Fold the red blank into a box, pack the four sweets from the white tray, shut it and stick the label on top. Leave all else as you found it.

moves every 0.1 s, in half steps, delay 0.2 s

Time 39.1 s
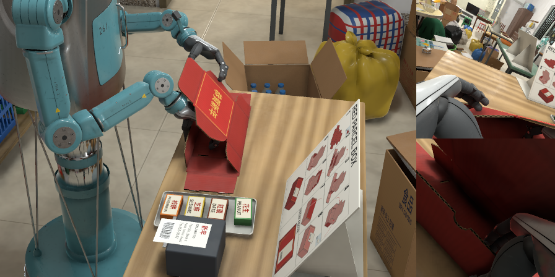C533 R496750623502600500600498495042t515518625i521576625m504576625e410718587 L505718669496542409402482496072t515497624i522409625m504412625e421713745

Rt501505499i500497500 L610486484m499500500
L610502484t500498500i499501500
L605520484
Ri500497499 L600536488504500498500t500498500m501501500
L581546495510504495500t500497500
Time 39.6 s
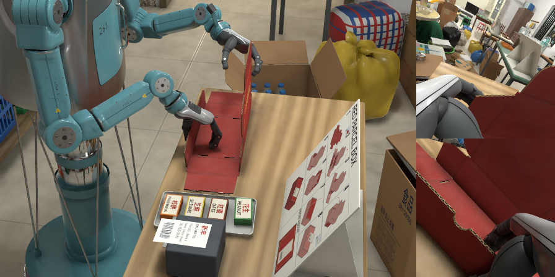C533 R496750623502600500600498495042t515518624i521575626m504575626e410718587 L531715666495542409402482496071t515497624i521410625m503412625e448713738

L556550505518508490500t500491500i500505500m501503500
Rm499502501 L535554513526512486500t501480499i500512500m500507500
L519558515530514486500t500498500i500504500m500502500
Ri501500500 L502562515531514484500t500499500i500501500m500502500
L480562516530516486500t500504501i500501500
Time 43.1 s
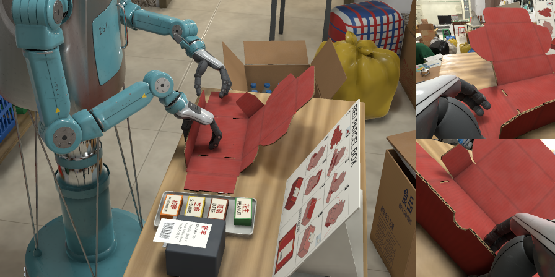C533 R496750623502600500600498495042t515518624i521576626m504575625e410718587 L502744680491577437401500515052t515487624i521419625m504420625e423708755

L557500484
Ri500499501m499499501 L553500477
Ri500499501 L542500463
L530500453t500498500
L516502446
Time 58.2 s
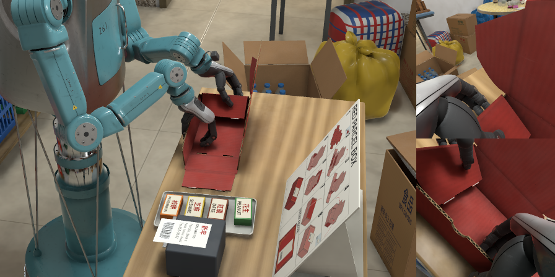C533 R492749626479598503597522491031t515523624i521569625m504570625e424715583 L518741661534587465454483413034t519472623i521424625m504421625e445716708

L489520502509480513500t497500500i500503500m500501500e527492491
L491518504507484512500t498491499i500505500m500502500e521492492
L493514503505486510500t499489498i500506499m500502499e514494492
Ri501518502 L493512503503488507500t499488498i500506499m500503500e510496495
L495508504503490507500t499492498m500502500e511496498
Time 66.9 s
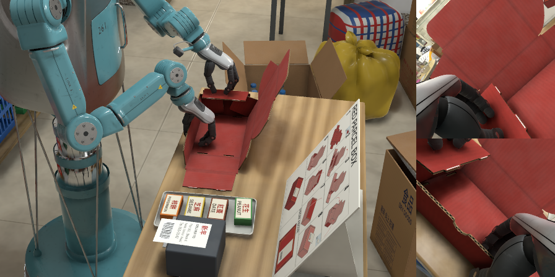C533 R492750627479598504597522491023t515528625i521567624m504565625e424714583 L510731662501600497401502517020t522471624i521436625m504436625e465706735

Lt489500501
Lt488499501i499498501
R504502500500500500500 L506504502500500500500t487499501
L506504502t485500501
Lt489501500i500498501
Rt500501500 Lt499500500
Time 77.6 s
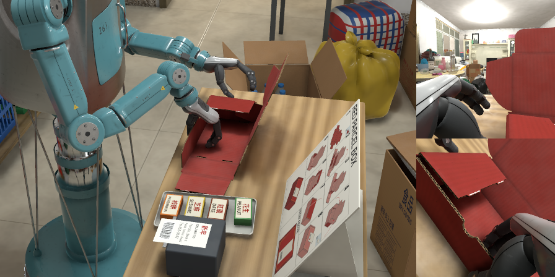C533 R496749624482598501598518494032t515524625i521573626m504570626e425714581 L525732664543563436410534473052t513484624i521417625m504417625e426717734

L510510499487502513500t507524498i500493500m500493500
Rt500501499i503510502 L512514500485504516500t507524498
L510514499484504518500t508522497
Ri503509502 L508514498483502520500
L508514498483502520500t508517497
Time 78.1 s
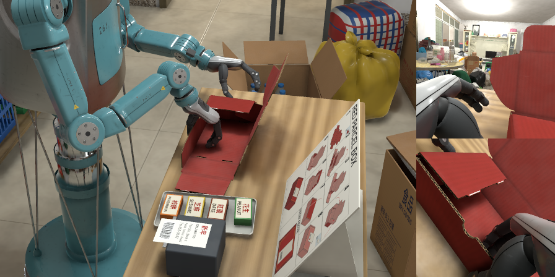C533 R496749624482598501598518494033t515523625i521572626m504570626e425714581 L528734666535561429406522472071t514497624i521410625m504410625e431715739

L510514499484504518500
Ri503509502 L510512499484504518500t508517497i500496500m500496500
L514510497485508519500t508514497
Rt500503500 L515510495486512517500t507512497i500495500m500495500
Rt500503499i503509501 L516508494490514515500t507511497i500495500m500495500
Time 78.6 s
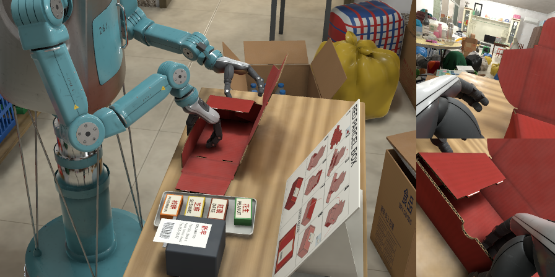C533 R496749624482598501598518494033t515523624i521571626m504570626e425714581 L530737666522555420403503475084t515507624i521407625m504407625e440712746

Ri503508501 L514508492494516513500t506507498i500495500m500495500
L514506490496518510500i500495500m500495500
L514506492496516507500t505501500
Rt500504500 L514506492496516507500t506498501
Ri502507501 L514506492497516508500i500498500m500497500
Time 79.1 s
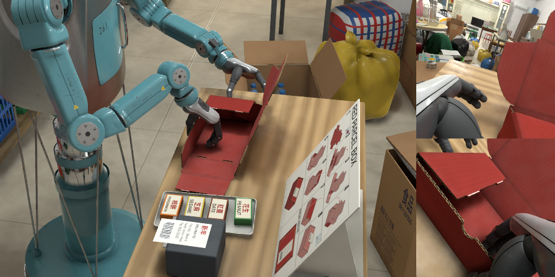C533 R496749624482598501598518494033t515523624i521571626m504570626e425714581 L533738664505552415401493490096t519515621i521399625m504400625e455703754

L515506491498520506500t502496502
Ri502506501 L513506491500522504500t500495502
L510504495501518503500t497493502
Ri502505502 L507502497500512500500t494493502
L500500488498510499500t494494501
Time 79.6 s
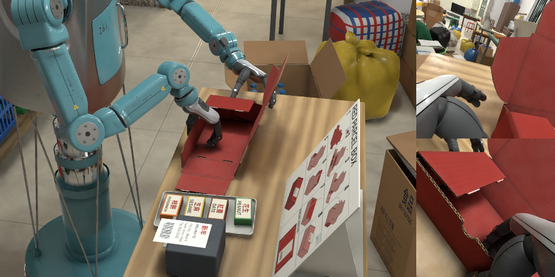C533 R496749624482598501598518494032t515523625i521572625m504570626e425714581 L535739662487551415401489508096t522511624i521397625m504397625e473689757

L496500481497512501500t494496500
Rt500504499i502505501 L503504495500510500500
Ri502504501 L510506506503508499500e552434478
L507504504503508499500e535456479
L503500495501514498500e537460469
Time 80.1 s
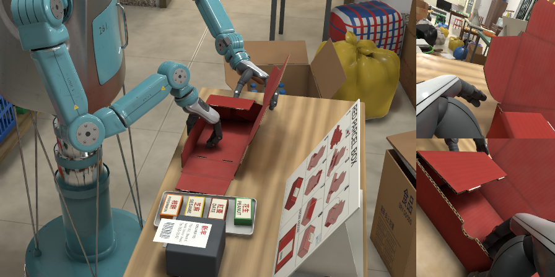C533 R496749624482598501598518494032t515523624i521571626m504570626e425714581 L535739661480550416402490518093t514505624i521397625m504397625e487672753

Ri502504501 L501500487498526492500
Rt500505499 L499496483496532488500t501499501i500501500m500501500
Ri502503501 L498492485495530482500t502499501
L495488490493522477500i500503500m500504500e502508489
L492488495491514473500t502495501i500503501m500501500e488520511
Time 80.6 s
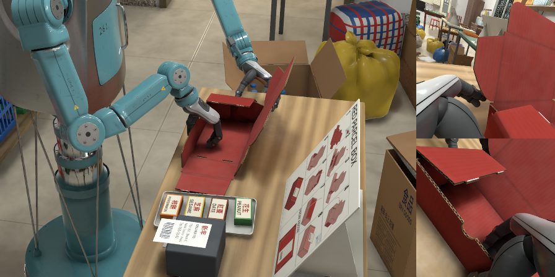C533 R496749624482598501598518494032t515523624i521571626m504570626e425714581 L535738658467551420407500538091t514504625i521399625m504398625e496664743

L489488498490508475500t502484501i500510502m500504500
L489490498492506479500t502467499i499520503m500509500
Ri502502501 L494492498495504485500t503457495i499528502m500514500
L494496498496504488500
L491500499496506491500t504471487i500526493m501522497
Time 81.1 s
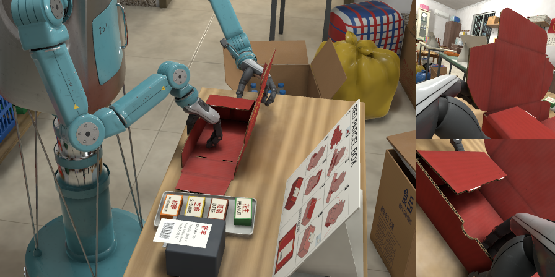C533 R496749624482598501598518494032t515523624i521571626m504570626e425714581 L532735657471552420413521545047t515475625i520417629m504409625e493668746

Rt500506500 L490500496497506493500t505475489i500529489m501528496
L490498494499506494500t504485493i501522493m500520497
Rt501508499i501504501 L490500496499506494500t500511505i501501499m500500501
Rm500501500 L490500496498506496500t499535508i501484501m499480503
Lt499542508i501477501m500478503
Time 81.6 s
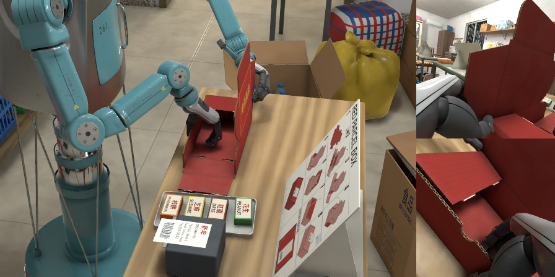C533 R496749625481598501598519495032t514522625i522569625m504569625e425714581 L531734658471553420417529549005t516453618i520433625m504433624e492668747

Rt502508498 L492506495t499544505i501478500m500483501
Ri501504501m501501500 L493512493502502501500t499539500i500490499
Rt502508498 Lt499529497
Ri500505501 Lt500515497i500501500
Rt503509499 Lt501489502i500506501m500503500
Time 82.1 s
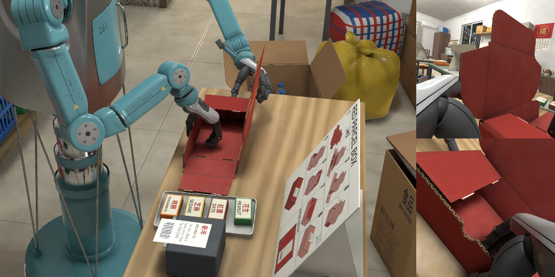C533 R496749625481598501598519495032t514523624i522569625m504570625e425714581 L530734657470553421419529550079t515505623i521411625m504412625e493668747

Lt502466502i500515500m500509499
L500502500t503451497i499525498m500513498
L498502503499498497500t503455492i499525496m500513498
Rm499501500 L493498503499496494500t505463490i499523495m500511498
Ri501505502 L490498501499494497500t506473491i500523494m500515498
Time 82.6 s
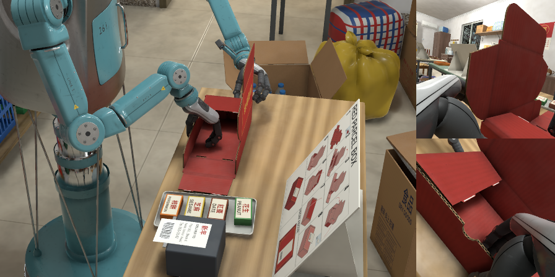C533 R496749625481598501598519495032t514523624i521569625m505570625e425714581 L530734659471554421419530550034t512475623i520426625m504424624e492668747

L488496500499494502500t505488496i500519495m500511499
Rt504510498 L489496498500494507500t503500501i501513497m500507500
Ri500508502m500501501 L492496495502496511500i500504500m500501501
L495494492503496514500t500501500i500501500m500497500
Rt505512498i500509502 L495494492505494515500i500499500m500496500
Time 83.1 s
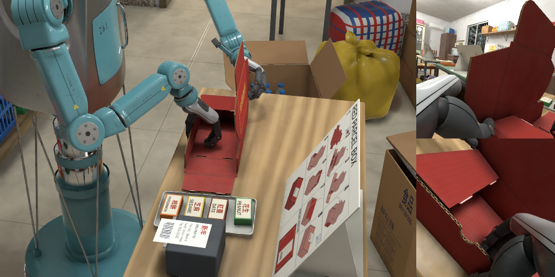C533 R496749625481598502598519496032t514522625i522567625m504570625e425714581 L529733660474554420415525545003t515456618i520436624m504438623e490668752

L495494492505494515500t500500499i500498499m500496499
Ri500510502 L498494496504494512500t500502500i500498500m500496500
Ri499510502 L501498498502496508500t500503500i500498499m500496500
Rt505512497i499511502 Lt499511503i500494500m500493501
Rt506512497 Lt500521506i501488501m500489502
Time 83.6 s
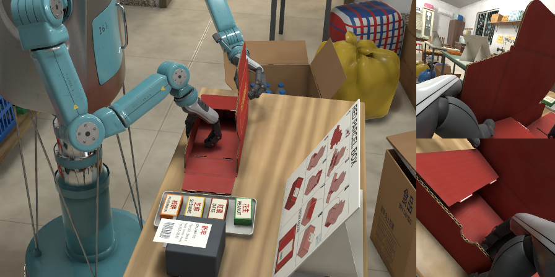C533 R495749625481598502598519496032t514522625i521568625m504570625e425714581 L528732659472554420410515542011t515458618i520431624m504431622e490666753

Rt506512497m501501501 Lt500527506i501486501m500491502
Ri499511502 Lt500527504i502488501
Ri499512502 Lt500522501m500498501
Rt505513498 Lt500515500i501500501
Ri500512502m500501501 L501502498i500505500
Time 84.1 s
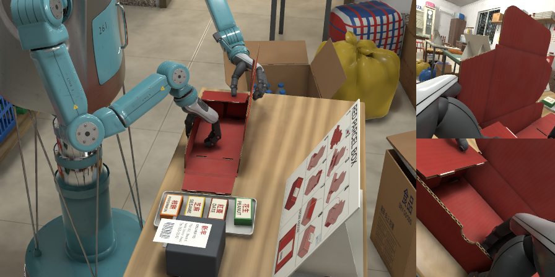C533 R495749626481598502598519496031t515523624i521568625m505570625e425714581 L528731659472554420410515542056t516489624i522415625m504421625e490666753

Ri500513502 L498504499500496496500t498504500i499506500m500499500
L496506500499490490500t498504500i499500500m500500501
L493506500498486489500t498493500i500501500m500502500
Ri500513502 L492508502499486490500t498488500i500503500m500503500
Rt504512498m499501501 L496508500500484488500t498486500i500505500m500503499
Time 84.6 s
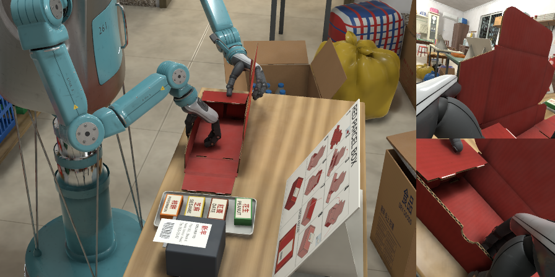C533 R495749626481598502598519496031t516524625i521569625m505570625e425714581 L527731658479554419409520536061t518495625i521417626m504421626e485671757

Ri500514502 L497506501500484488500i500505499m500503499e443562518
L496502500499486490500t498491499i500507499m500505499e466534512
L498504499503484492500t497496499m500505500e492506505
L501506498504482493500m500505500
Rt503511497i500514501 L500508500506482494500i500503500
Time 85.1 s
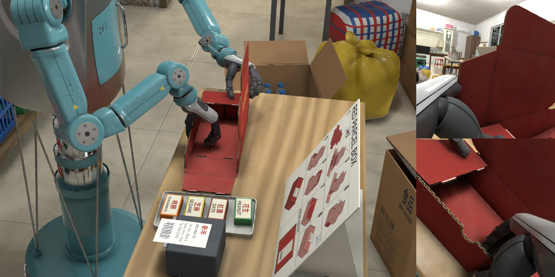C533 R495749626481598502598519496031t516524625i521569626m504570626e425714581 L526732658495556417407528524038t517479624i521424625m504427624e476681761

L498508499506484494500t498501500m500502500
Ri501515501m500501500 L499508497506484494500
Rt503510498 L499506494505484496500t497503501i500500501m500499501
L499508494505484496500t496504501m500496501
L497508493506484494500t496509501i500494500m500490500
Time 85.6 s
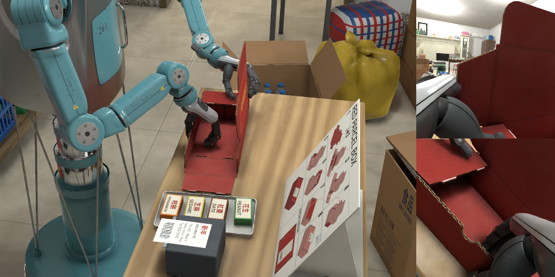C533 R495749626481598501598519496031t515524624i521569625m504570625e425714581 L525732659510559420405531511035t519478623i521426625m504430625e478679760

L497508493506484494500t495505501i500499500m500496500
L496510491506484494500t494512501i500495500m500493500
L496512491505482496500t493510501i500499500m500499500
Ri501515502 L498512489505482496500t492515501i500496500m500496500
L496514488507484497500t492514501i500501500m500501500
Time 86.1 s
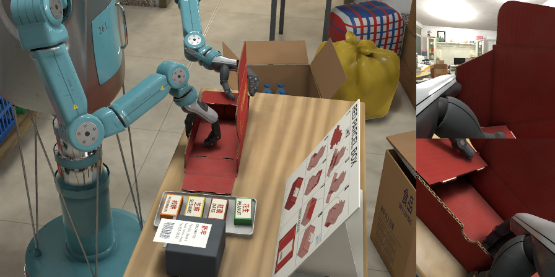C533 R495749626481598501598519496031t515524624i521569625m504570625e425714581 L525732659524562425406534498042t520478624i521421626m504421625e479681758

Rt503509498m500500501 L496516488508484498500t491519500i500497500m500497500
L496518488508484498500t490518500i500500499m499500500
L496518488509484496500t489523499i500497500m500496500
L496520488509484496500t488525499
L496522488507490500500t487527498
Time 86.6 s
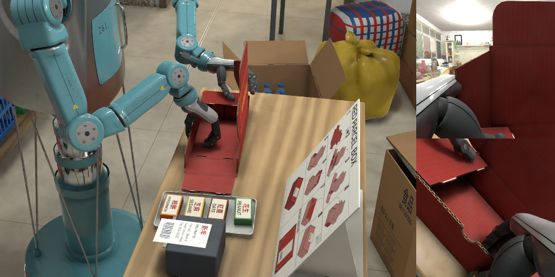C533 R495749626481598501598519496031t515524624i521570625m504570625e425714581 L525731658537565434408537485047t519480624i521418625m504418625e479684754

Ri501516503 L498524489504496500500t486527498i500499500
Lt486529498
Rt502508499i501516502 L496524491t486528497
Lt485529497
Lt485530496e481528493
